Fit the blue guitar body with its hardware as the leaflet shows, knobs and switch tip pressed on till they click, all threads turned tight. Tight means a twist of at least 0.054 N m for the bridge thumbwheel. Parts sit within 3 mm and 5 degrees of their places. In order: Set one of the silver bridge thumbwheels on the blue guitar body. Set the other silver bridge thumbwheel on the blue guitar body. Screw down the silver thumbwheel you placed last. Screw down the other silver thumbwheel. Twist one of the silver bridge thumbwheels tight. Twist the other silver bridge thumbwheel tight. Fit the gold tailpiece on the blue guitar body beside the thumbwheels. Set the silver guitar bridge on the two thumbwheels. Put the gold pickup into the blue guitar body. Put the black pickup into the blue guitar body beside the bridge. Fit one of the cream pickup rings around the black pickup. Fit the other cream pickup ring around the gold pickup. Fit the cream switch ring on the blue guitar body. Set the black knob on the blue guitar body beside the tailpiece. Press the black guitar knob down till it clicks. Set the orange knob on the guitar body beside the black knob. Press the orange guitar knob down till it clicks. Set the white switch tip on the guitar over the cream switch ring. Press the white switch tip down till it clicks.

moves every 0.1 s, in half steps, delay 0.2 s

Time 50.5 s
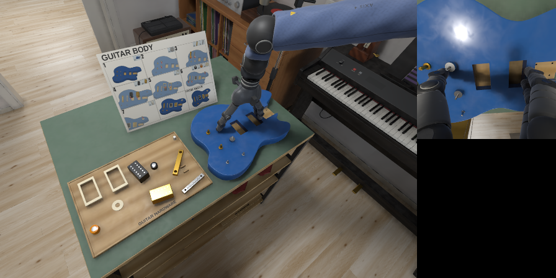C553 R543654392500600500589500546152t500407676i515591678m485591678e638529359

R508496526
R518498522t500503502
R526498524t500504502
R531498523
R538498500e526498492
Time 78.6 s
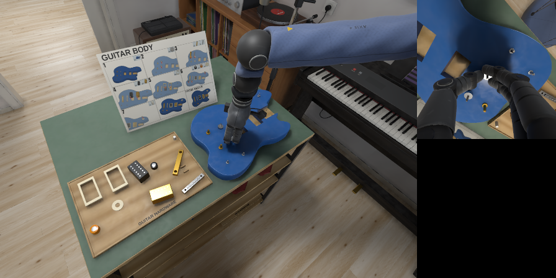C553 R535655371501600500464500407001t500483675i515499674m485514679e639546363

R496500498502568501500
R496500500502568501500
R496502500500570500500i500509504m500492497
R496502500500566500500i500510505
R496502498502550501500t500503499i500508504
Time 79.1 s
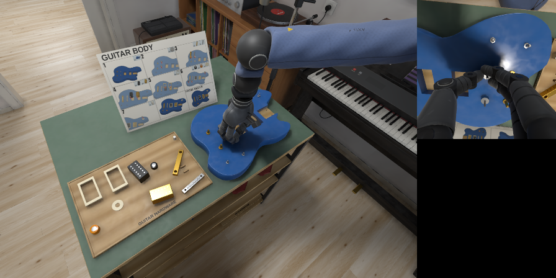C553 R535655371501600500413500451000t500483676i515497672m485513679e640550364

R496502498502532501500
R497502496500524500500
R497502496500522500500i500509505
R497502496500522500500m500496499
R497502496502522501500
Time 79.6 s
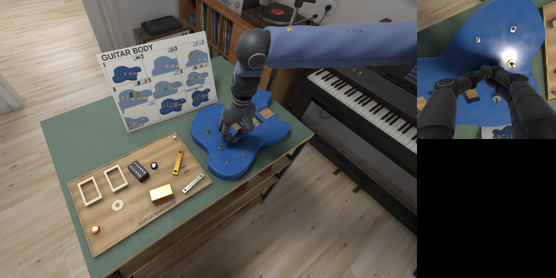C553 R535655371501600500402501482000t500483675i515496672m485510678e640552364

R497502496502522501500
R498502495500522500500
R497502496500528500500
R497502496500546500500
R497502496502560501500
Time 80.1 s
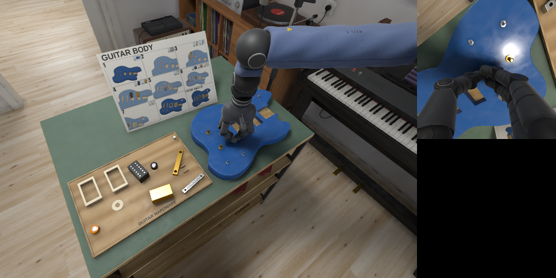C553 R535655371501600500400501500000t500483675i515496672m485508677e640553364

R497502496501556503500
R495502496499532502500
R495502496500510500500
hold
hold
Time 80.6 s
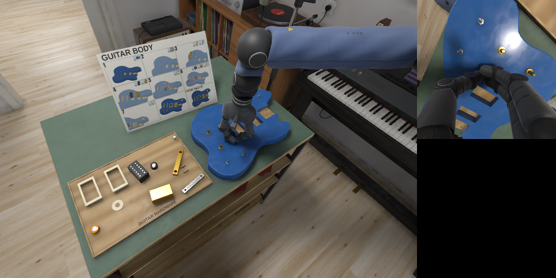C553 R535654371501600500408501538000t500483675i515496672m485507677e640555364

R497498496e502480496
R497494496t500499500i500515505m500505500e504474495
Rt500495501i500522506m500512501e504486497
Rt500492501i500523504m500515501
R498498499i500522505m500512501
